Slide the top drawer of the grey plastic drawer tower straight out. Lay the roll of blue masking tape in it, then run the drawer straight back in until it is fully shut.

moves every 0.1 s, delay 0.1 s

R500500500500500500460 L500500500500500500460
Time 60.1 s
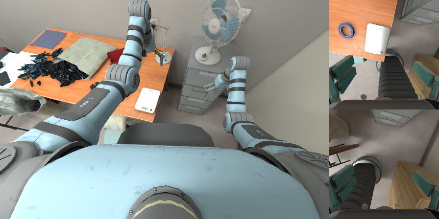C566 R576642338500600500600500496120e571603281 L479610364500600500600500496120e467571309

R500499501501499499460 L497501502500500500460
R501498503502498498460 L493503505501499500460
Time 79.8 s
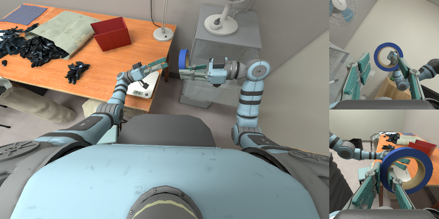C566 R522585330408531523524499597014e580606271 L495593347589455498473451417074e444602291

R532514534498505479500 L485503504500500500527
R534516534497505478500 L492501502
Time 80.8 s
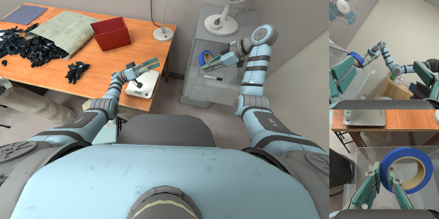C566 R557610359451584523531492595014e577589293 L488595349589455499473451417120e440598294

R517547508492500479500
R513548503492499479500
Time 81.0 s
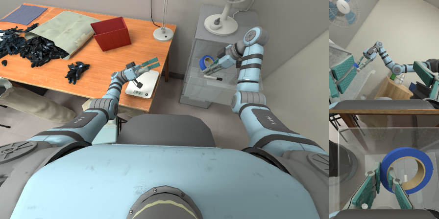C566 R561619362462591518530493595014e573588295 L488595349589455499473451417120e440598294

R510547498492498480500
R507546493492498482500
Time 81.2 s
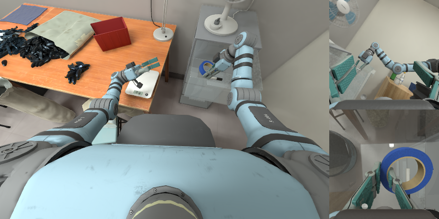C566 R564629362475596512528496596014e569586298 L488595349589455499473451417120e440598294

R505543489493498484500
R503535489495498487500
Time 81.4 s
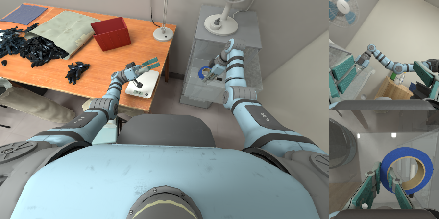C566 R566639361486599505527498596014e565586299 L488595349589455499473451417120e440598294

R501524490497498491500
R499513493
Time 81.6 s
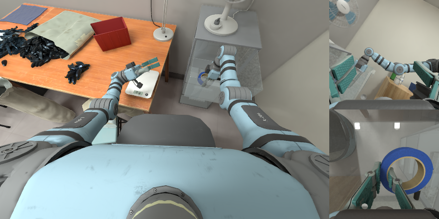C566 R567647359496600501525500597014e562587299 L488595349589455498473451417120e440598294

R499506497500499498500
hold
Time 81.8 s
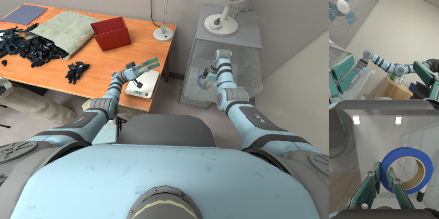C566 R567650357499600500524500597014e561589298 L488595349589455498473451417120e440598294

hold
hold
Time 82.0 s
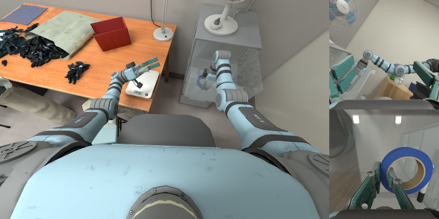C566 R567650357500600500524500597014e561589298 L488595349589455498473451417120e440598294

R500501499
R500503499
R500506500
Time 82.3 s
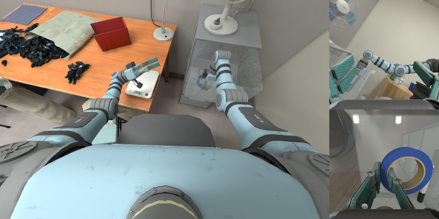C566 R567651357500600500524500597014e561589298 L488595349589455498473451417120e440598294

R500508500
R500510500
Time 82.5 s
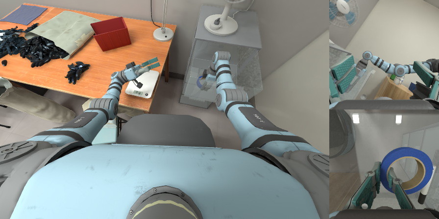C566 R567652357500600500524500597014e561589298 L488595349589455498473451417120e440598294

R501511499
R501511499
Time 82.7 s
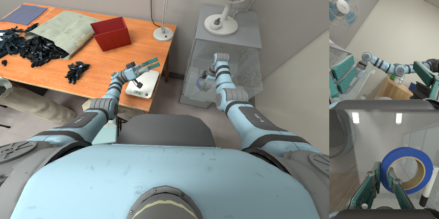C566 R567654357500600500524500597014e561588298 L488595349589455498473451417120e440598294

R501510500
R500507500501500501500
